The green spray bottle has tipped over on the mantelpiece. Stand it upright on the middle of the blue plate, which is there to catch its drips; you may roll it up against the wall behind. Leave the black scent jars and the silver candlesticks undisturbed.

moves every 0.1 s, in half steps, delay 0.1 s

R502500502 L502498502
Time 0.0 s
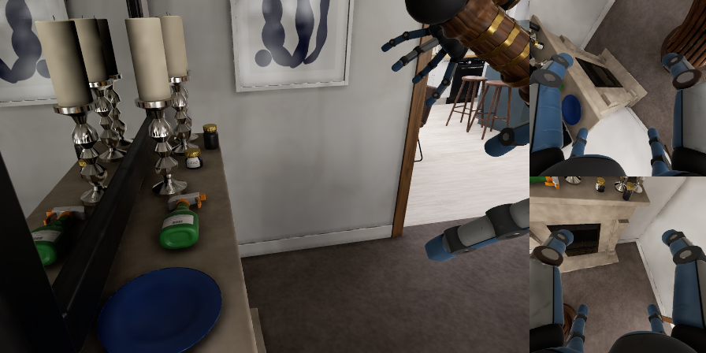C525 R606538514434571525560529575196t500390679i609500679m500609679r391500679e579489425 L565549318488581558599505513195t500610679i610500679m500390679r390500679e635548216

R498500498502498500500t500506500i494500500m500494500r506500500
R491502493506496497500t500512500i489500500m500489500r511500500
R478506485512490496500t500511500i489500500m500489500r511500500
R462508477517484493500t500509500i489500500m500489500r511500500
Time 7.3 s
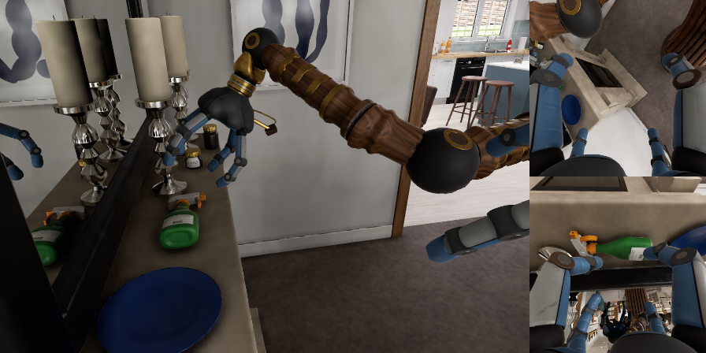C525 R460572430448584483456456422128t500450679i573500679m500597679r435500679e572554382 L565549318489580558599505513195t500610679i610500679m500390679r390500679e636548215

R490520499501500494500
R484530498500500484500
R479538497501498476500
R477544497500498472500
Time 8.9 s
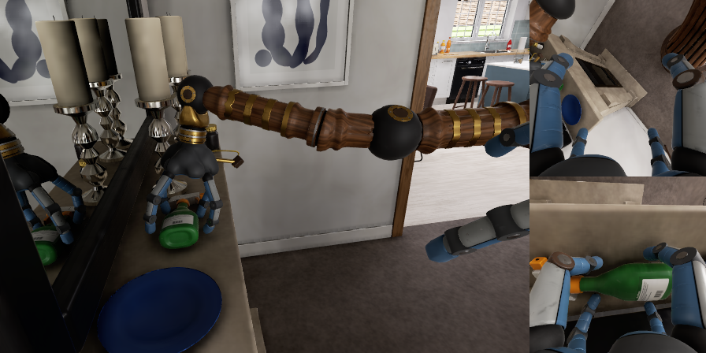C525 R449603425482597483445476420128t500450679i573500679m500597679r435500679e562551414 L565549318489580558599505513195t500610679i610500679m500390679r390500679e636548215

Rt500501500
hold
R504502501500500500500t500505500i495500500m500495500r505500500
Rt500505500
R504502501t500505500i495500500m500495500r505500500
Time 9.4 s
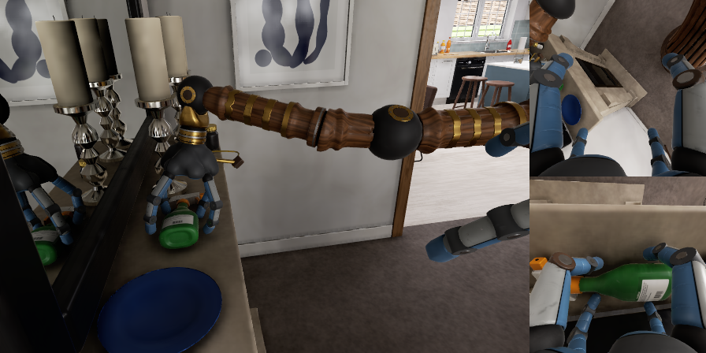C525 R449603425483597483445476420122t500453679i571500679m500595679r437500679e562551414 L565549318489580558599505513195t500610679i610500679m500390679r390500679e636548215

Rt500505500i495500500m500495500r505500500
Rt500505500i495500500m500495500r505500500
Rt500505500i495500500m500495500r505500500
Rt500505500i495500500m500494500r505500500
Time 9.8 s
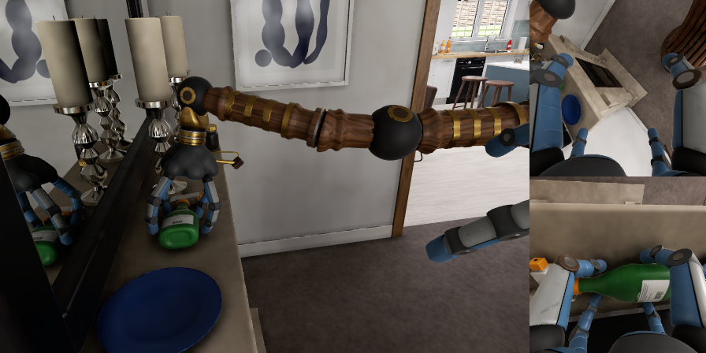C525 R448604425482597483445476420110t500459679i565500679m500589679r443500679e562551414 L565549318489580558599505513195t500610679i610500679m500390679r390500679e636548215

Rt500505500i495500500m500494500r505500500
Rt500505500i495500500m500494500r505500500
Rt500505500i495500500m500494500r505500500
Rt500505500i495500500m500494500r505500500
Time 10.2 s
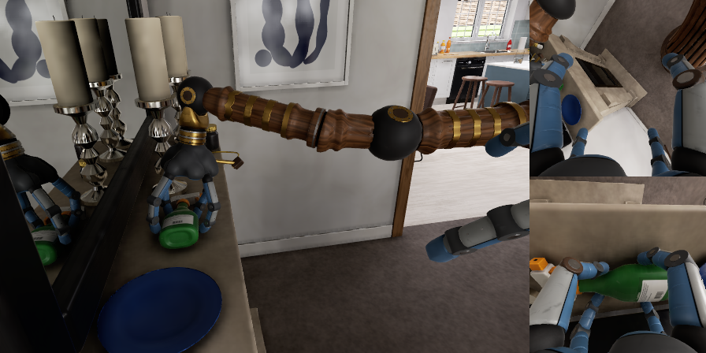C525 R448604425482597483445476420097t500465679i560500679m500582679r449500679e562551414 L565549318488580558599505513195t500610679i610500679m500390679r390500679e636548215

Rt500499500i495500500m500494500r505500500
Rt500499500i495500500m500500501r501500500
Rt500504498i496500499m500495500r505500498
Rt500510496i489500497m500487500r512500496
Rt500514495i482501495m501479499r518500494
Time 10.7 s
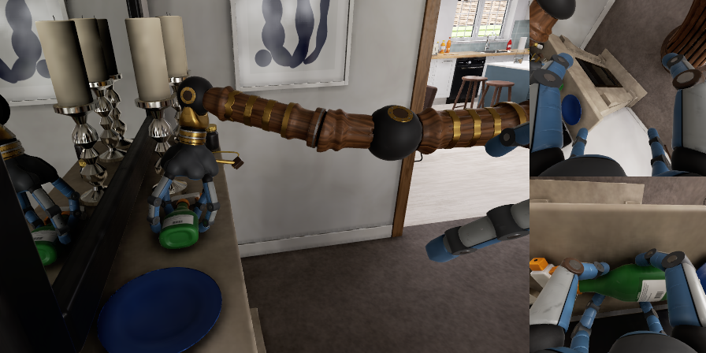C525 R448604425482597483445476420094t500466679i556499679m499580679r451500679e562551414 L565549318488581558599505513195t500610679i610500679m500390679r390500679e636548215

Rt500512495i482501495r518499494
Ri484503496r518497495
Rm504485499r517495495
Ri486505496r517494495
hold
R506492499
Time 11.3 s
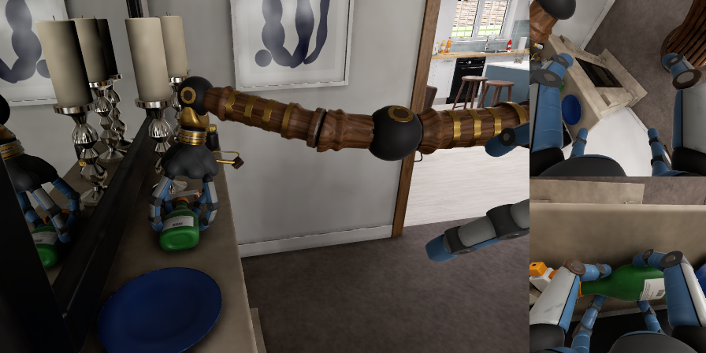C525 R448604425482597483445476420084t500470678i552497678m497574679r454503678e562551414 L565549318489581558599505513195t500610679i610500679m500390679r390500679e636548215

R508480499i486506496m505485499r517493494
R512464496503496504500e500484488
R517446492510492511500e511492448
R520442483515488518500i486507496m506487499r517491494
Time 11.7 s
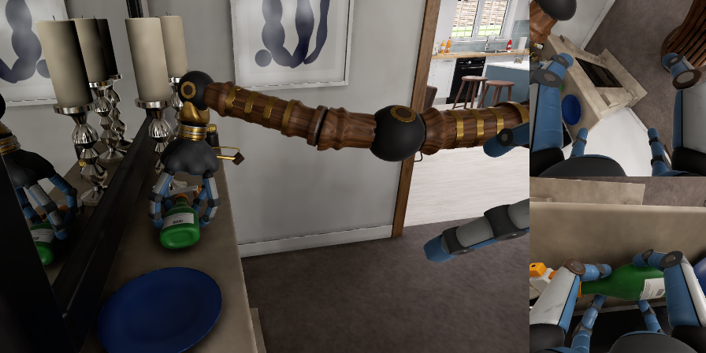C525 R449599424481597484447476418083t500470678i552497678m497573679r454503678e563550411 L564549318489581558599505513195t500610679i610500679m500390679r390500679e636548215

R519450477517484522500
R517454475519482522500
R514458474521482523500
R516464471521482523500i486508496r517490494
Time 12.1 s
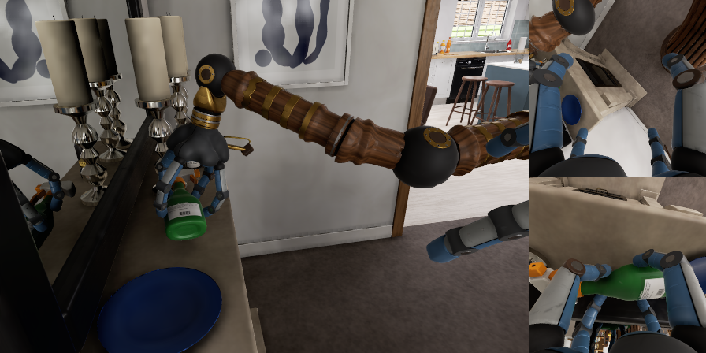C525 R452589419466594494462480410083t500470678i552497678m497573679r454502678e568555391 L565549318489580558599505513195t500610679i610500679m500390679r390500679e636548215

R517468465521480523500e531534437
R515468464520482523500i486509496m507487499r517489494e534534443
R516470459520482523500e535540449
R514474460519482522500e536544456
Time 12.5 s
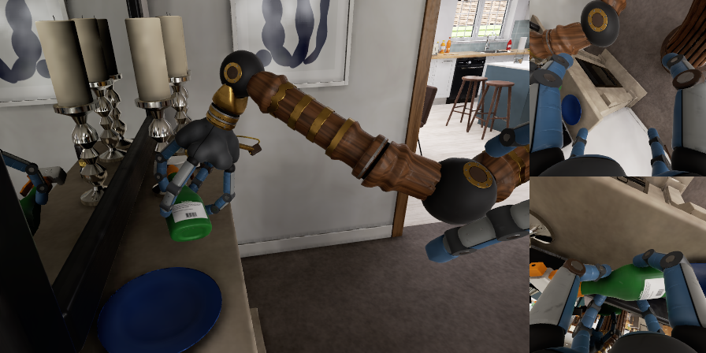C525 R454582411450586502479490403083t500470678i552498678m497573679r454502678e577564375 L565549318489580558599505513195t500610679i610500679m500390679r390500679e636548215

R512478458519482522500e535542461
R512480456520482523500
R512480454520482523500i485509496m508487498r516489494
R509482452520482523500
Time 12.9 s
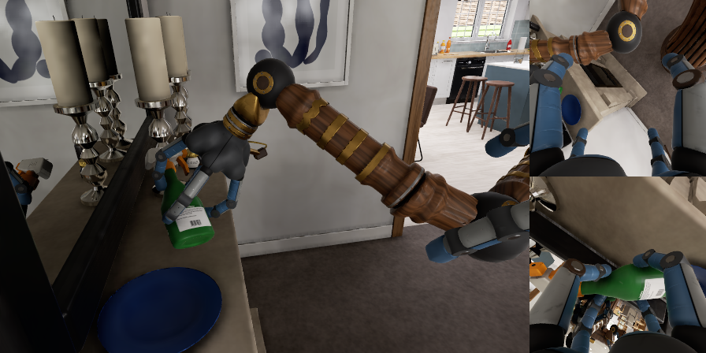C525 R456578400435575506494503400083t500470678i552498678m497573679r454502678e586575365 L565549318489580558599505513195t500610679i610500679m500390679r390500679e636548215

R509484452520482523500
R508486454520482523500e536550483
R506488455518482524500e535548487
R506490455518482524500t499509496i485510495m509486498e532552495
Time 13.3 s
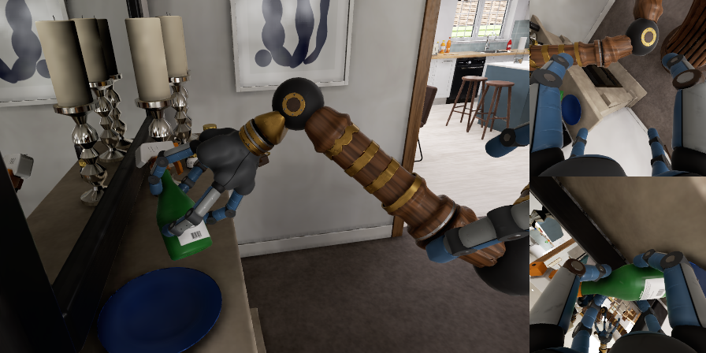C525 R457574389421561507506519402084t500470678i553498678m498573679r455502678e595587359 L565549318489580558599505513195t500610679i610500679m500390679r390500679e636548215

R504492455520480523500e531554502
R502496455520480523500e529554506
R502498459518482524500e526556512
R503498461518482524500e525556517
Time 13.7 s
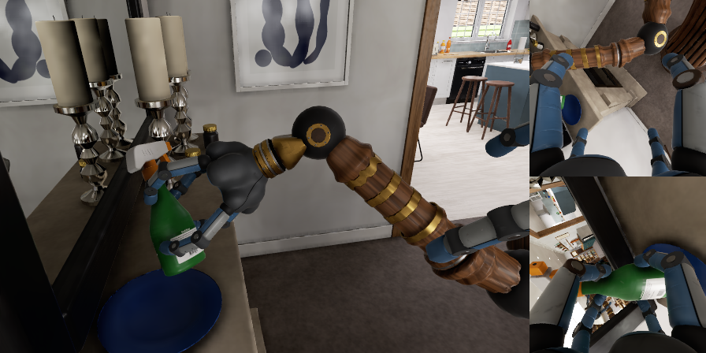C525 R456573378411546503516536408084t500470678i554499678m499574679r455501678e602599359 L565549318489580558599505513195t500610679i610500679m500390679r390500679e636548216

R501500464518480524500e521552521
R499502466518480526500e518552528
R498506472520482525500m509485498r514489495
R499508476520482523500
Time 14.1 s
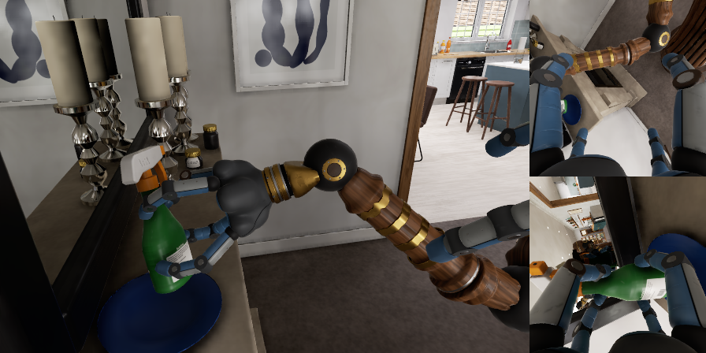C525 R455573369404529495520552417084t500471678i554500678m499574678r456501678e608611363 L565549318489580558599505513195t500610679i610500679m500390679r390500679e636548216

R499508480517482522500
R500510484513484520500
R498512488510486517500
R499514490508490511500
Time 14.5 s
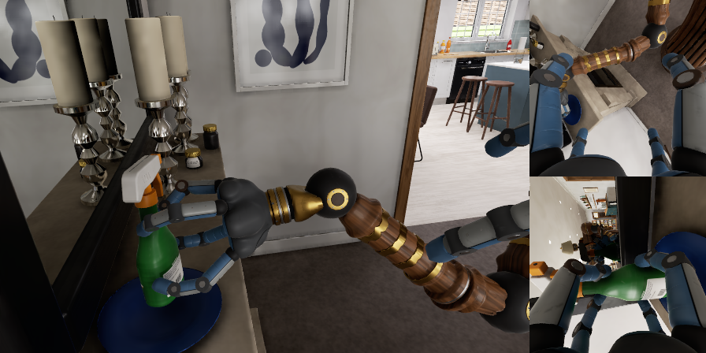C525 R454576364402515486521566428084t500471678i555500678m500575678r456501678e610622372 L565549318489580558599505513195t500610679i610500679m500390679r390500679e636548216

R501516496
R502512498500498502500
hold
hold
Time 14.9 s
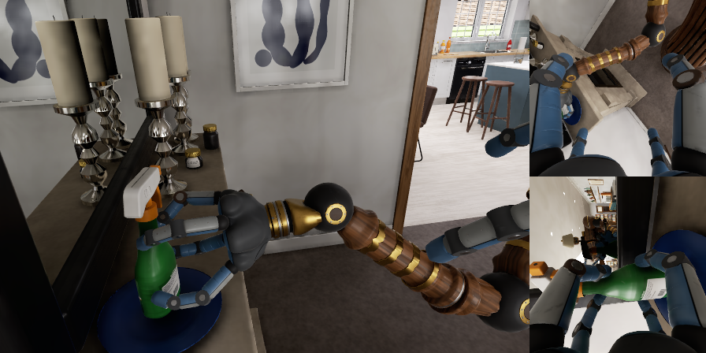C525 R454579362402512483521569431084t500471677i555500678m500575678r456501678e611626376 L565549318489580558599505513195t500610679i610500679m500390679r390500679e636548215

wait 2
R505496503
R504500501e501496494
R504504499
R504504499
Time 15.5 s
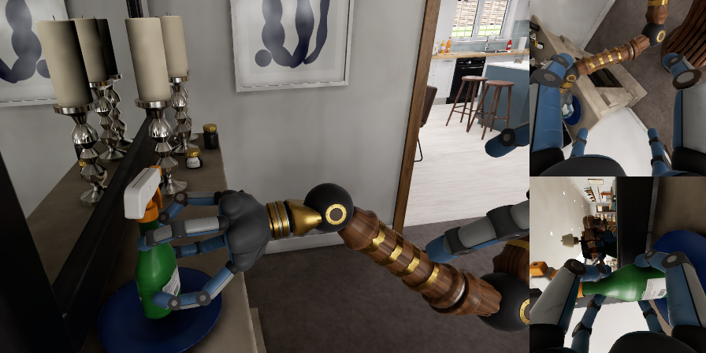C525 R454580362402512483521569430084t500471677i555500678m500575678r456501678e612626375 L565549318489580558599505513195t500610679i610500679m500390679r390500679e636548216

R504506501
R504506501
R502506502
R502504502
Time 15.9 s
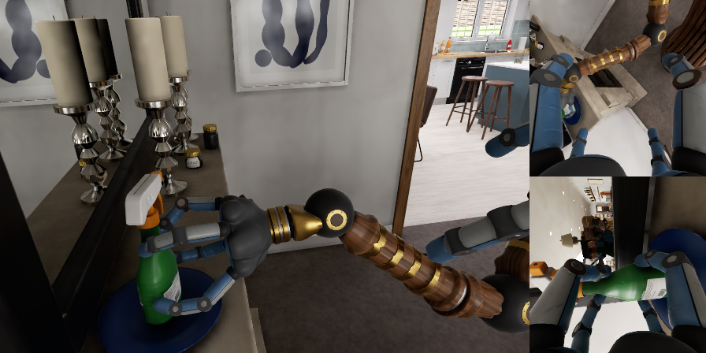C525 R454582361402513483521569430084t500471677i555500678m500575678r456501678e613627376 L565549318489580558599505513195t500610679i610500679m500390679r390500679e636548215

R502504502t500507497m508484499r513490496
R504506501
R505506503
R503506504
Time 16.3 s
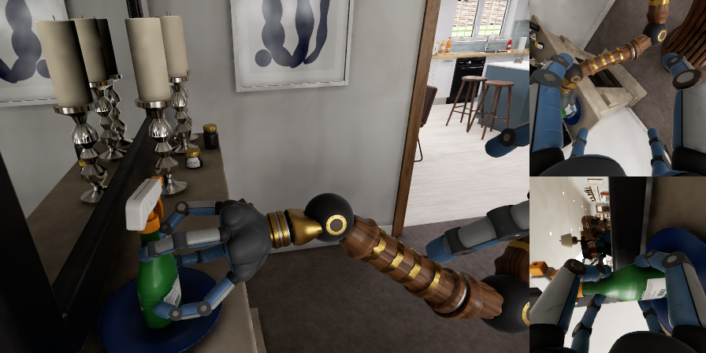C525 R454584361402512483521569430084t500471678i555500678m500575678r456500678e613628376 L565549318489580558599505513195t500610679i610500679m500390679r390500679e636548216

R503496504
hold
hold
hold
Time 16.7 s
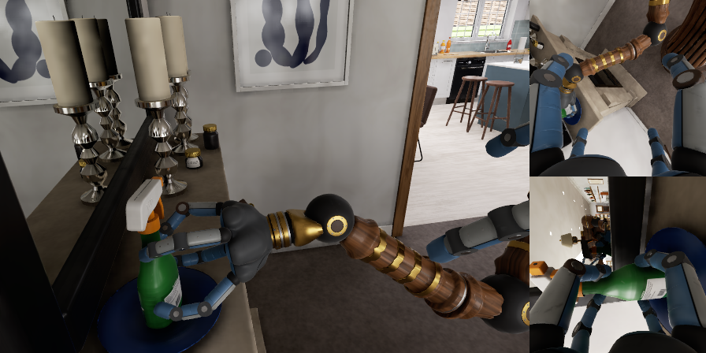C525 R454584361402512483521569430084t500471678i554500678m499574679r456500678e613628377 L565549318488580558599505513195t500610679i610500679m500390679r390500679e636548216

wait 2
Rt500504498i489505497m505492499r508494497
Rt500496499i508500502m500508500r496500500
Ri508500501r497500499
Rt500496499i508500501m500508500r497500499
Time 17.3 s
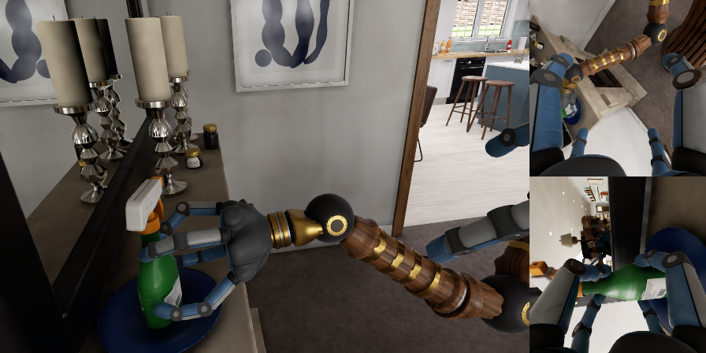C525 R454584361402512483521569430086t500470677i555499678m499576679r455500678e613628376 L565549318489580558599505513195t500610679i610500679m500390679r390500679e636548215

R501502504t500495499i506500500m500508499r497500499
Rt500493500i505500499m500507499r495500500
Rt500492502i505500500r494500501
Rt500492502i505500499m500503500r493500501
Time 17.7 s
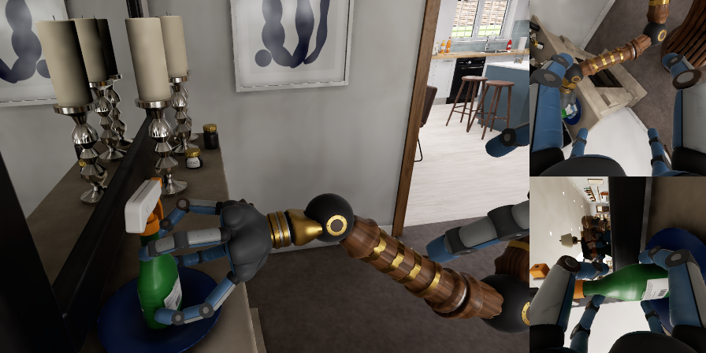C525 R454584361402512483521569430103t500463676i564500679m500586678r450500677e613628377 L565549318488580558599505513195t500610679i610500679m500390679r390500679e636548216

Rt500493502i506500500r493500501
Ri505500500m500502501r493500501
Rt500497501r493500501
Rm500502500
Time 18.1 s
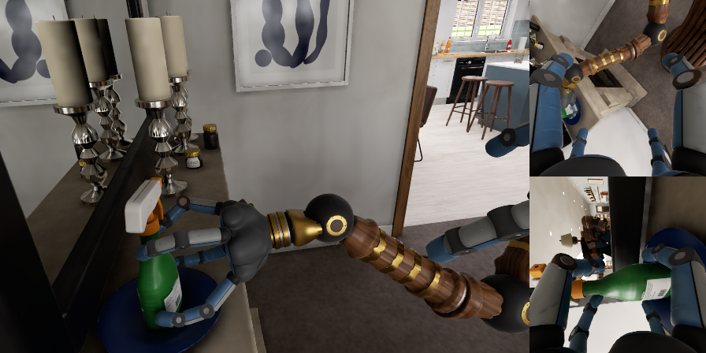C525 R454584361402512483521569430115t500455679i570500679m500589678r442500678e613628377 L565549318489580558599505513195t500610679i610500679m500390679r390500679e636548216

Rt500499500m500502500
R505498503
R511496505
R519496505
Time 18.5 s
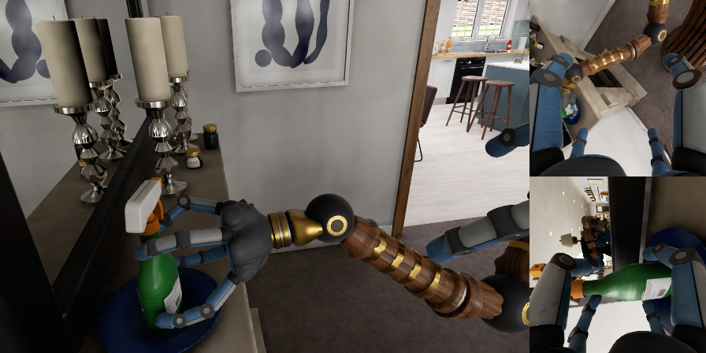C525 R455584361402512483521569430119t500453679i572500679m500591679r438500679e613628377 L565549318489580558599505513195t500610679i610500679m500390679r390500679e636548216

R534492509
R550488511
R564482513501500494500e526514496
R575476516502500488500e522504485
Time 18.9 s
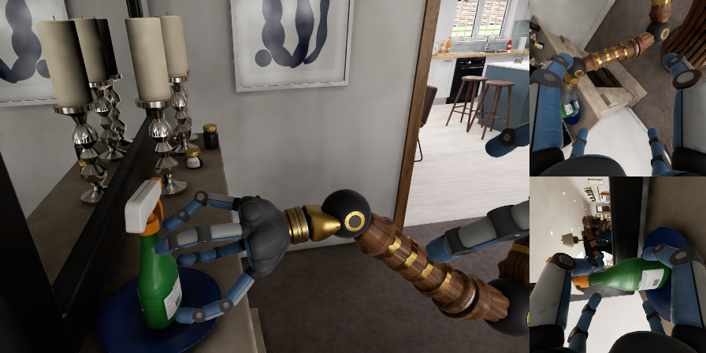C525 R463583362402513483521569430119t500453679i572500679m500592679r438500679e618632378 L565549318489580558599505513195t500610679i610500679m500390679r390500679e636548216

R575470516503500479500e505488475
R569466514506500471500e485466464
R564460513505500467500
R562454511505500465500
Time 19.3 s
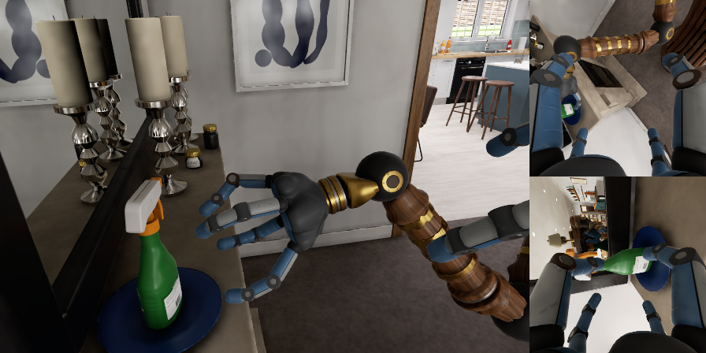C525 R479576365406530483533566433119t500453679i572500679m500592679r438500679e620630373 L565549318489580558599505513195t500610679i610500679m500390679r390500679e636548216

R561448514507502465500
R559442516507502465500e452414450
R554442512504500471500e459418455
R546446510503500479500e467434468
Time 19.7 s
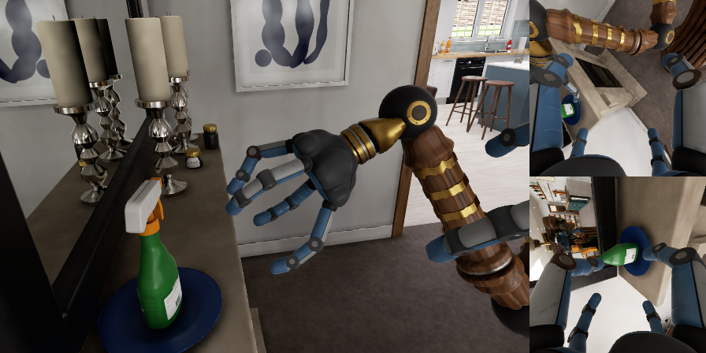C525 R493566368416552485548559435119t500453679i572500679m500592679r438500679e612616364 L565549318489580558599505513195t500610679i610500679m500390679r390500679e635548216

R531460508e477456483
R519474507e489474492
R509486505500500498500
R503494504500500498500
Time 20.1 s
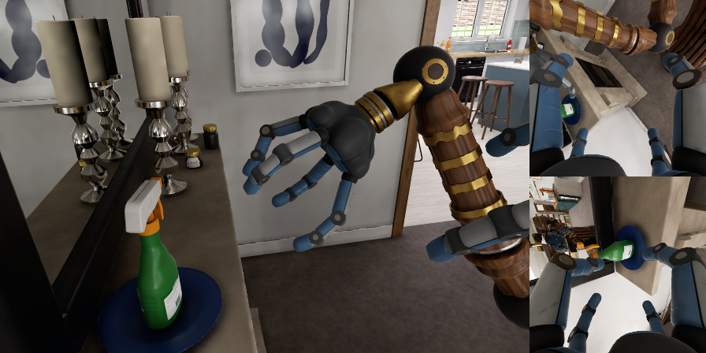C525 R499559369419557486551557436119t500453679i572500679m500592679r438500679e608607359 L565549318489580558599505513195t500610679i610500679m500390679r390500679e635548216

R503498504
hold
hold
hold
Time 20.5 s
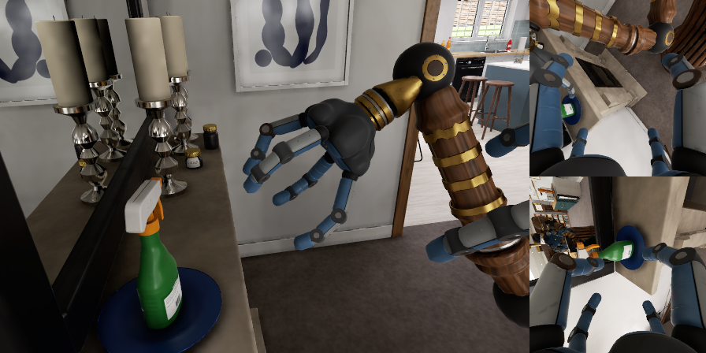C525 R499559369420558486552556436119t500453679i572500679m500592679r438500679e607606359 L565549318489580558599505513195t500610679i610500679m500390679r390500679e635548216

hold
hold
hold
hold
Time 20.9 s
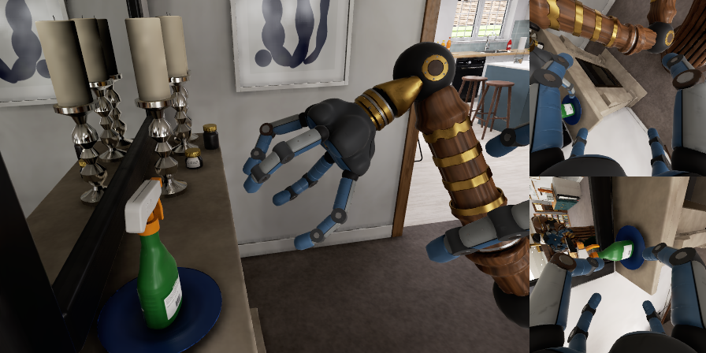C525 R499559369420558486552556436119t500453679i572500679m500592679r438500679e607606359 L565549318488580558599505513195t500610679i610500679m500390679r390500679e635548216

hold
hold
hold
hold
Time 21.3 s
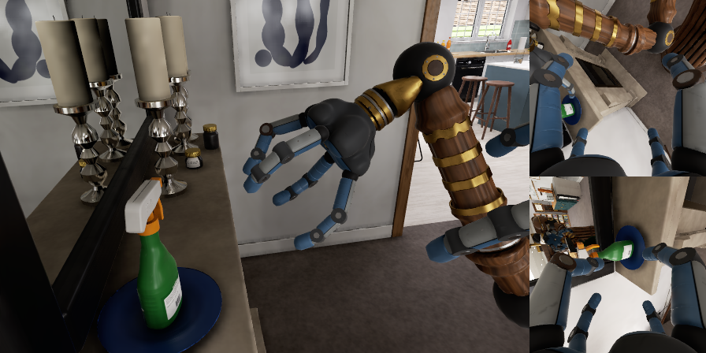C525 R499559369420558486552556436119t500453679i572500679m500592679r438500679e607606359 L565549318489580558599505513195t500610679i610500679m500390679r390500679e635548216

done
